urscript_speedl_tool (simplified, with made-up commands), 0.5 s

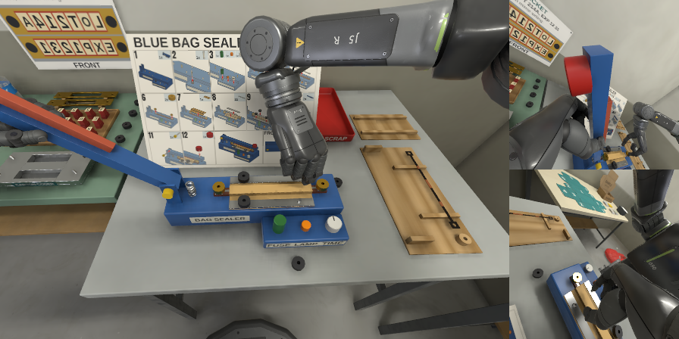R 89 331 269, -1 100 0, 52 1 -85, 19, tips 14 22 124, 15 71 125, 6 43 74, -10 40 65, -21 39 59. L -291 202 244, 98 17 4, 4 0 -100, 16, tips 15 -25 124, 15 -66 126, 6 -45 62, -10 -43 55, -22 -41 51. Base. Head -4 40. Camera 444, 1 77 63, 100 -1 0

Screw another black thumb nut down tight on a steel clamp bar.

right: speedl(in_tool([0.102, 0.025, -0.001, -0.01, 0.00, -2.08]), a=5)
right: rq_move(202)
right: set_thumb([0.000, 0.000, 0.000])
right: set_index([0.000, 0.000, 0.000])
right: set_middle([0.000, 0.000, 0.000])
right: set_ring([0.000, 0.000, 0.000])
right: set_little([0.000, 0.000, 0.000])
left: speedl(in_tool([0.000, 0.001, 0.000, 0.00, 0.00, 0.00]), a=5)
left: rq_move(252)
left: set_thumb([0.000, 0.000, 0.000])
left: set_index([0.000, 0.000, 0.000])
left: set_middle([0.000, 0.000, 0.000])
left: set_ring([0.000, 0.000, 0.000])
left: set_little([0.000, 0.000, 0.000])
set_base([0.000, 0.000, 0.000])
set_head([0.00, 0.00])
